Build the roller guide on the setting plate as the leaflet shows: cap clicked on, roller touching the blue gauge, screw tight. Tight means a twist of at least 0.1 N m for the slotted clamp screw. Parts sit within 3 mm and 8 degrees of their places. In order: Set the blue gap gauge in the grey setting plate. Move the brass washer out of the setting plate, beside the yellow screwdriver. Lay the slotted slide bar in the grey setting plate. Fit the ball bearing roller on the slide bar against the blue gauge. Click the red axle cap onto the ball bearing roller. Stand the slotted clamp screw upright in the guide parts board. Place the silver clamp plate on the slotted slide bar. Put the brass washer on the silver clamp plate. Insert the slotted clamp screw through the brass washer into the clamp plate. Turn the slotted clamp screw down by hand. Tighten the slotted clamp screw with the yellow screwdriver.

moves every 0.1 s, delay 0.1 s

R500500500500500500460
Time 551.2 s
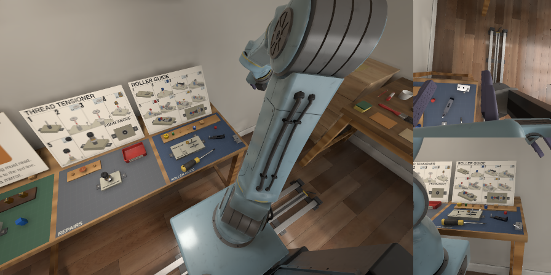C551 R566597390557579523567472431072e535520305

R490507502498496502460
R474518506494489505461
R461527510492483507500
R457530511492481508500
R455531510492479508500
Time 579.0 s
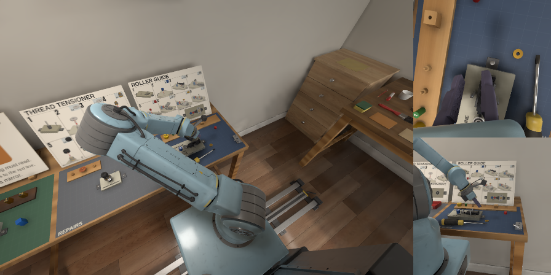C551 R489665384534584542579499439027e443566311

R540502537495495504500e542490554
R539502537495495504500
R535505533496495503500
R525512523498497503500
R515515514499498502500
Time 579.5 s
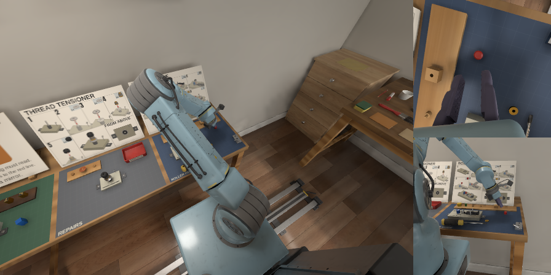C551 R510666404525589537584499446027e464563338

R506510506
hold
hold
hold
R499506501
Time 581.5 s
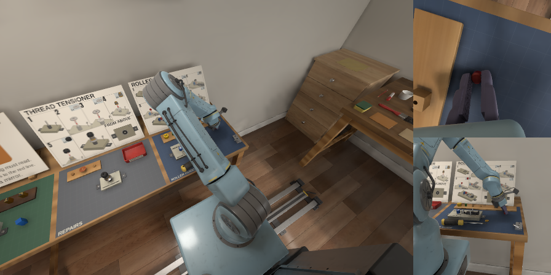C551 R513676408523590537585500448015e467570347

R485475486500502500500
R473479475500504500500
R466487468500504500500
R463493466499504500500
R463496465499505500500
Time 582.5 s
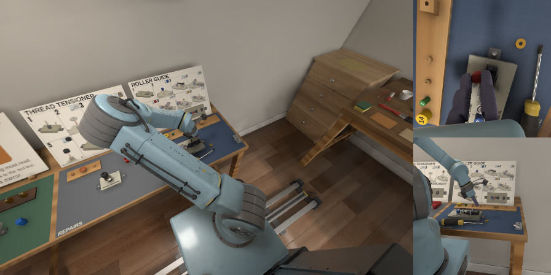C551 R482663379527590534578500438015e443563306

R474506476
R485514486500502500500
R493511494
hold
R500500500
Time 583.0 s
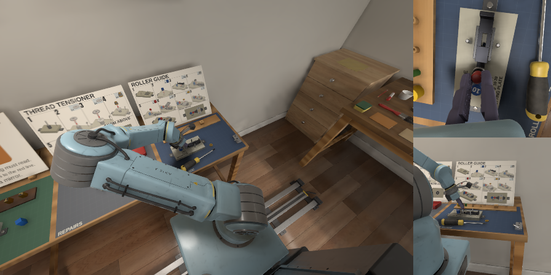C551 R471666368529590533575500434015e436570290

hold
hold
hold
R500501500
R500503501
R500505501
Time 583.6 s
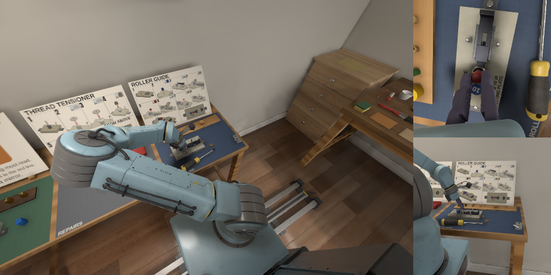C551 R470666368529590533575500434015e436570290

R500506500
R500506500
R500506500
R500505500
R500507500
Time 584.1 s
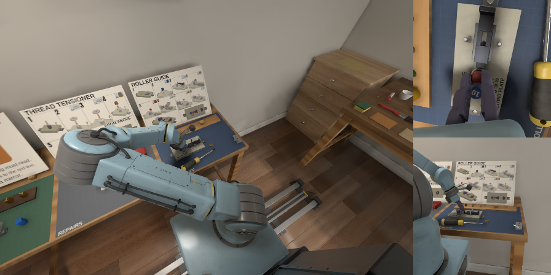C551 R470669368529590533575500434015e435571292

R500508500
hold
hold
R500504500
R499501500
R497500499
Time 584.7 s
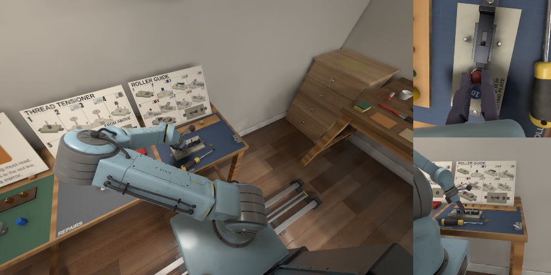C551 R470669368529590533575501434015e435571292

R496500497
R496500497
R497500498
hold
hold
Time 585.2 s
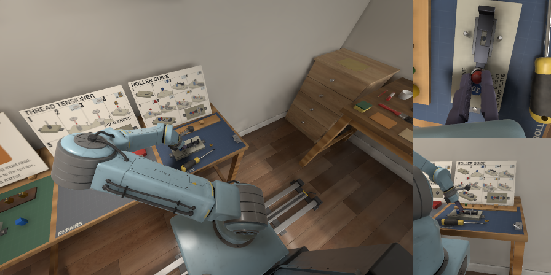C551 R469669367529590533575500434015e434572290

R499500500499500500510
R499500500499500500508
hold
hold
R500496500
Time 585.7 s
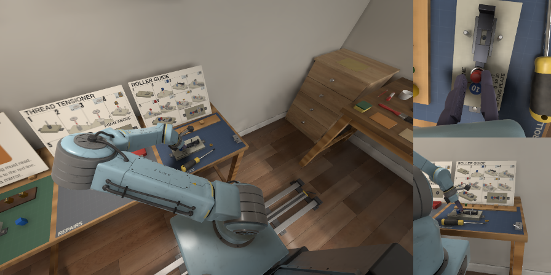C551 R469669367529590532575499434023e434572290

R501489499
R508482500501504500495
R520478502501512498500
R534483505501520496500
R546494507502526495500
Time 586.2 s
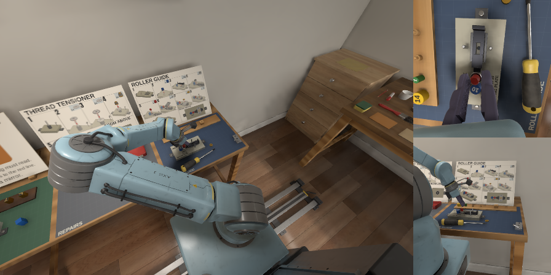C551 R475661368534589529566499425018e435571288

R552503509504529493500
R553506509505530492500
R553506508507529491500
R553506508508528489500
R554506509510528488500
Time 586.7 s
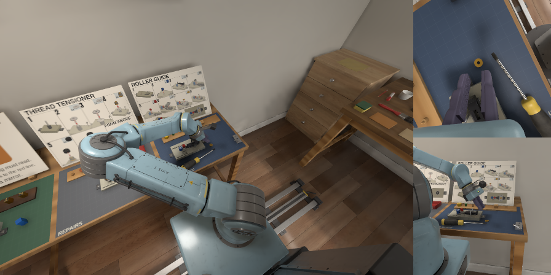C551 R503663372558581513518502402018e431587303

R553506509512526487500
R553506508513525486500
R552506508514524485500
R544509508512519487500
R530516505508512491500
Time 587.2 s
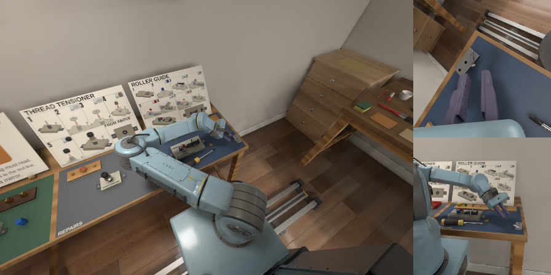C551 R532666377578562496474527407018e434615322

R515516502505506495500
R505508501
hold
R500500500500500500500
hold
hold
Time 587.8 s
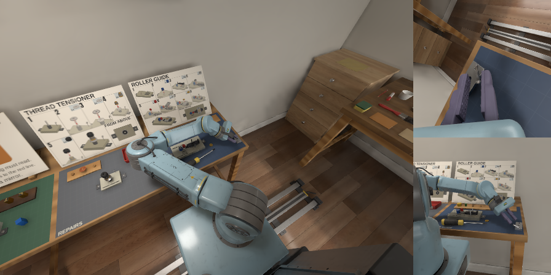C551 R538671378581558493468534412018e437626328

R501504503500498500500
R502508506500496500500
R502510506
R501510505500498500500
R501507504
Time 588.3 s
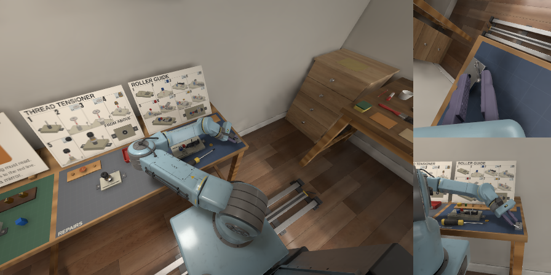C551 R538674380582558496472534410018e438628329

R500503503500500500482
hold
R500500500
hold
hold
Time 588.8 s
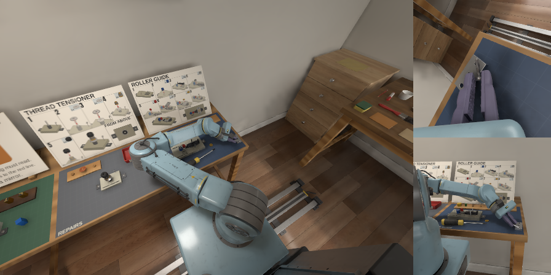C551 R539676381582558497472534410010e438629330

hold
R500498500
R499488501501500501500
R496479503502500504500
R485476510505500513500
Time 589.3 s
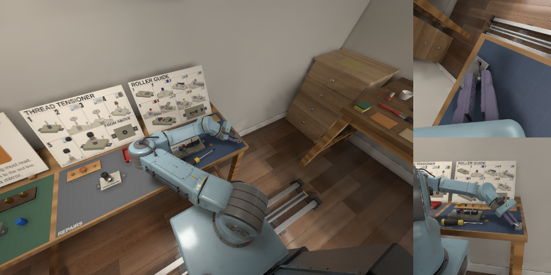C551 R538672382581559497472535411010e438627330

R474479518509500522500
R469486523512500527500
R466493525512500530500
R465496526512500531500
R464496526512500532500e532439511
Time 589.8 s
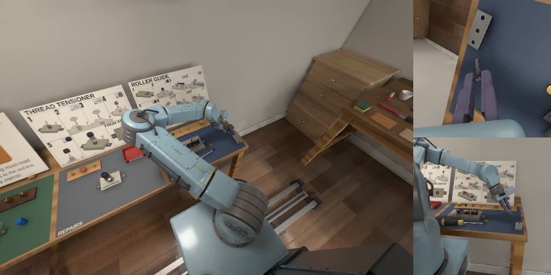C551 R523664392547588511456534417010e443594333

R464496525512501532500
R464496525511501532500
R465496525511501531500
R464495526511501532500e540472517
R464496525510500532500e538482519
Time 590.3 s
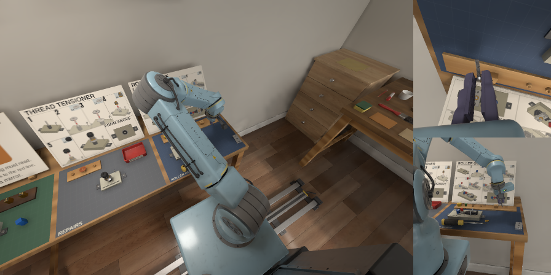C551 R503662406492595530438519424010e462567340

R466498524509500531500e536491522
R475506519507500524500
R485513512504500515500
R493512504502500507500
hold
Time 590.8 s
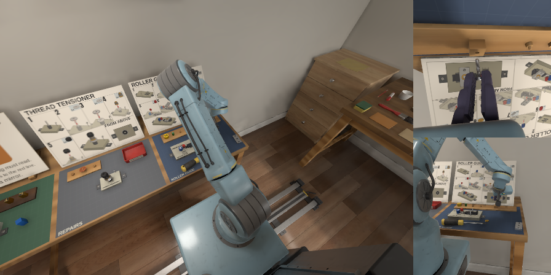C551 R489664416454579541434500425010e478564350

hold
hold
R500501500
hold
R500502500
R499503501
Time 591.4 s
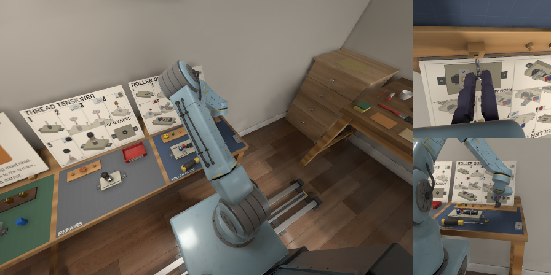C551 R489665416454579541434500425010e479565351

R499504502
R500505501
R500506501
R500507500
R500509500
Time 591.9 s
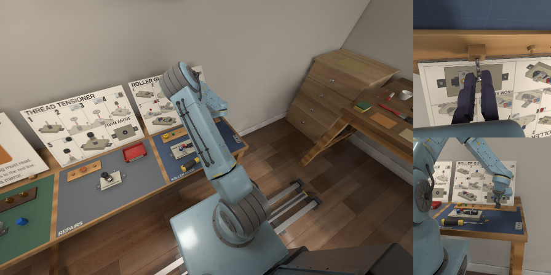C551 R489666417453578542434501425010e479566353

R500501501500500500500
R499500500498500499500
hold
R499501499500500500500
hold
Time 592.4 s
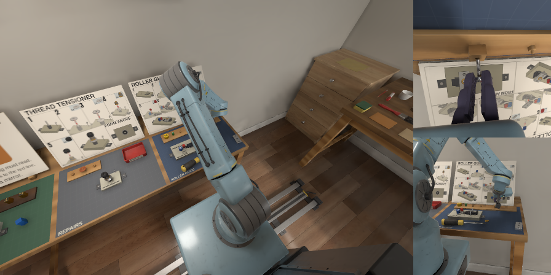C551 R489666416454579541434500425010e479566352

hold
R499499500498500500500
R499497499
R499497499499500499500
hold
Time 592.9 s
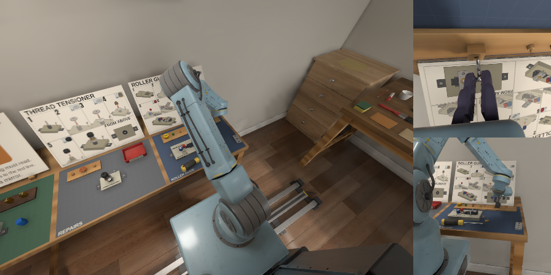C551 R489666416454579540434499425010e479565352

hold
hold
hold
R501502500502500500500
R501504500504500499500
R501505500504500499500
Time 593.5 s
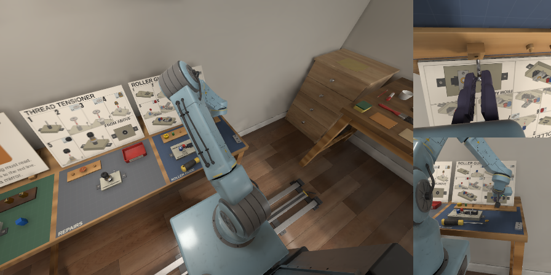C551 R489666416454579541434501425010e479565352

R500506500
R500508500
R500510500
R500501500
hold
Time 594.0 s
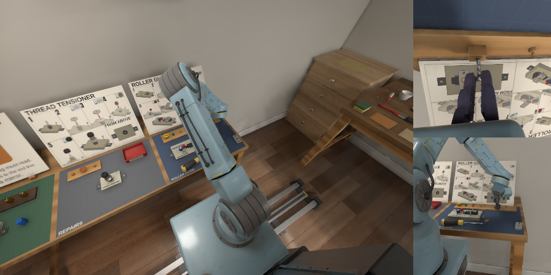C551 R489667416454577545434504425010e478566353

R499500501
hold
hold
hold
R500498500
R500496500
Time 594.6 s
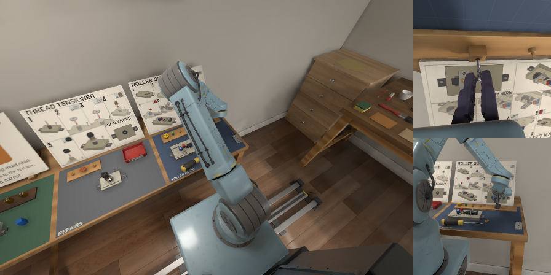C551 R489666416455578544434504425010e478566352

R500496500501500500500
hold
hold
hold
R500502500498501498500
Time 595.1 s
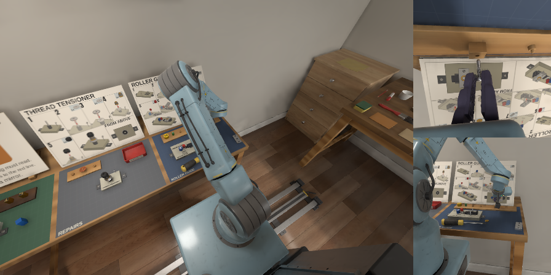C551 R489665416455578544434504425010e478565351

R500504501497501496500
R500505500498500496500
R500505500
R500505500
R500507500
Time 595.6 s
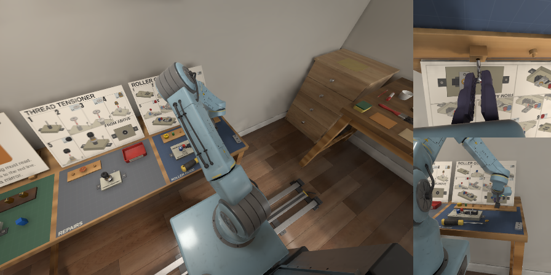C551 R489667416459580543434506425010e476566351

R500509500
R500501501499500500500
R500500500
hold
hold
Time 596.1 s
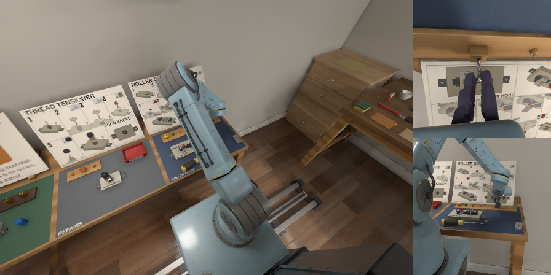C551 R489666416458580542434505425010e477565351

hold
hold
R500498500
R500496500
hold
R500499500500499499500
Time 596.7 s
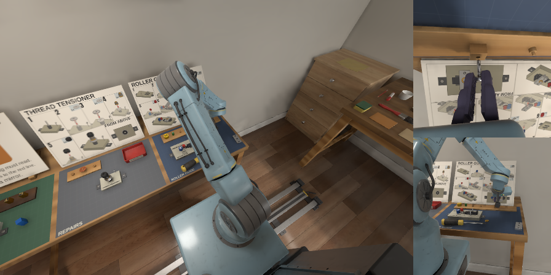C551 R489665416458580542434505425010e477565350

hold
R500500500500500500500
hold
R500503500499500499500
R500505500499500498500
R500506500
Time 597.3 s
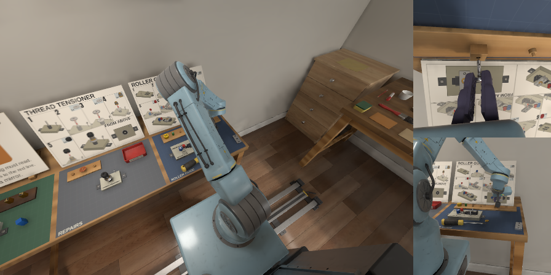C551 R489666416459582541434506425010e477565350

R500506500
R500508500
R500501501500500500500
R500501500499500499500
hold
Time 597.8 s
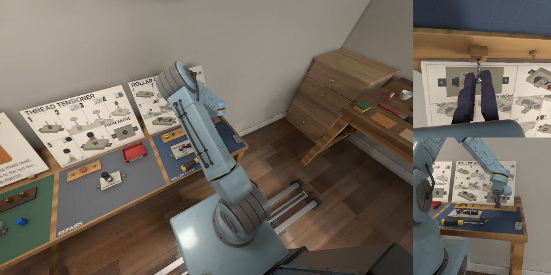C551 R489667416459581542434506425010e477565351

hold
R500501500
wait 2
R500499500499500500500
R500497499
R501496500499501500500
hold
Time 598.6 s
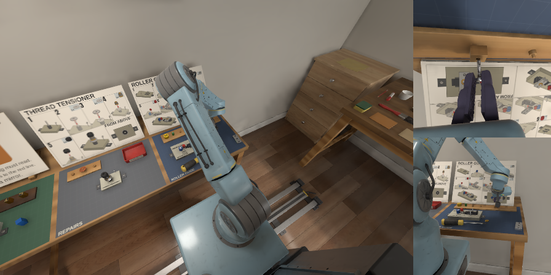C551 R489666416460582541434506425010e477565350

R500499500
hold
hold
R500501500
R501503499
R501504499
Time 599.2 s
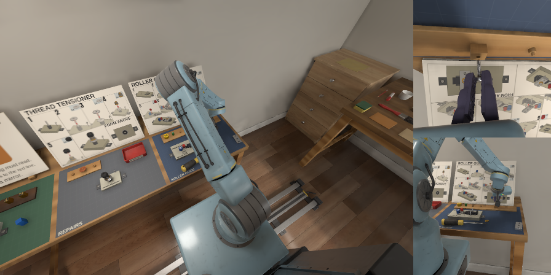C551 R489665416460582541434505425010e477564350

R500504500
R500505500
R500505500
R500505500
R500504500
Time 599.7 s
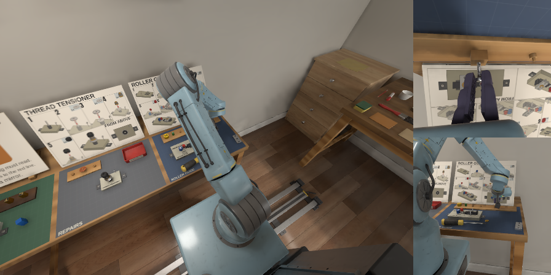C551 R490668416460582541434505425010e477566351

R500504500
R500505500
hold
hold
hold
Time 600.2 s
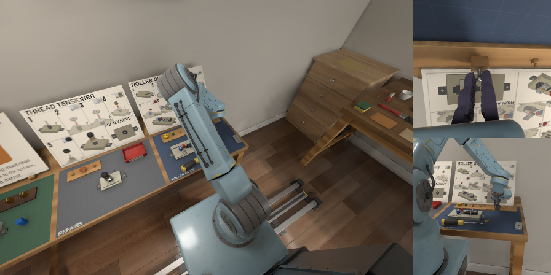C551 R490670416460582541434505425010e477567352

R500501500500500500510
R500501500500500500508
hold
hold
R500498500
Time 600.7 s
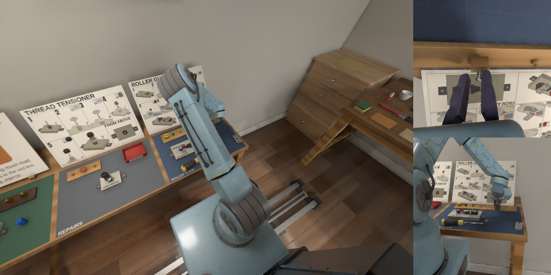C551 R490670416460582541434505425018e477567352

R499492499
R501485497500499498540
R512481491501494492540e494487487
R524482484501489485540e489489485
R534491477500485479540e486496487
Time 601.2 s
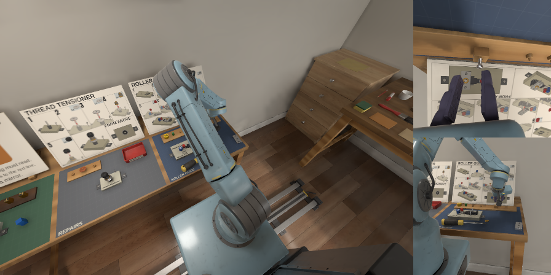C551 R493664413465585540439511422035e476563349

R540500473500482475530e482505490
R543505471498480474500e480513493
R543506471497479474500e480517496
R543506472495478474500e480520498
R543506472493478475500e480525501
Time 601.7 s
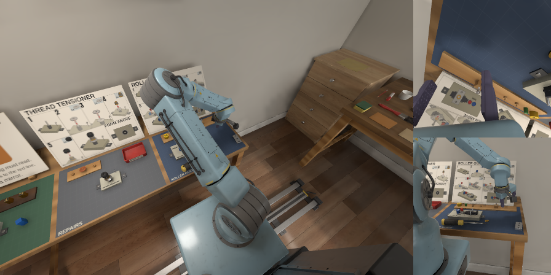C551 R515664398495595530481529406072e467566344

R544506472492479476500e481530503
R544506471491479476500e483534504
R543505471489479477500e484537505
R539506473488481479500
R529513481491486485500
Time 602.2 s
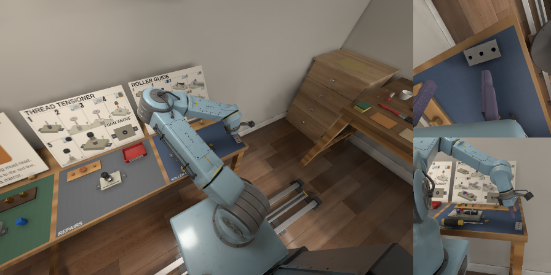C551 R539667383527594519529510405072e457582345

R517517489495492491500
R507512495497497496500
hold
R500500500
hold
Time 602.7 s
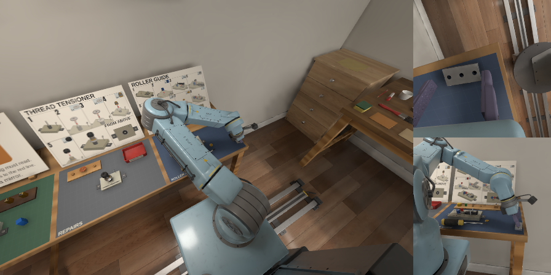C551 R545672379536592515540499408072e455594348

R500501501
R500506502501500500500
R500510502
R499511502501500500500
R499511502
R499508502
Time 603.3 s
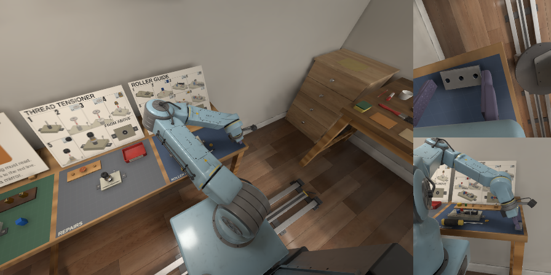C551 R545676380536592516540500408072e456596349

R500503502
hold
hold
R500500500500500500460
R500500500500500500460
R500500500500500500460
